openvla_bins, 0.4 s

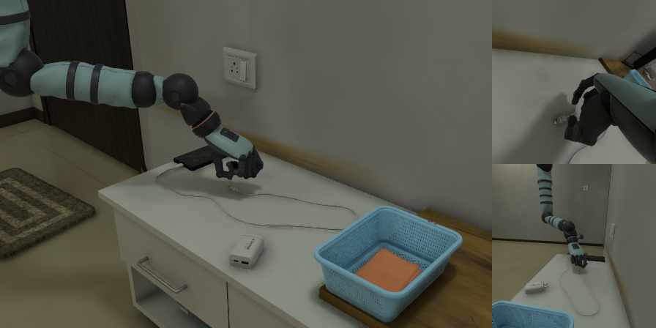R -17 37 1161, 2 90 44, 99 5 -16, 11, tips 15 28 108, 22 65 109, 5 43 74, -11 40 66, -27 38 59. Base. Camera 568, -2 -90 -44

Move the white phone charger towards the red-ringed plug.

128 121 125 128 128 128 30 128 128 128 128 128 128 128 128 128 128 128 128 128 128 128 128 128 128
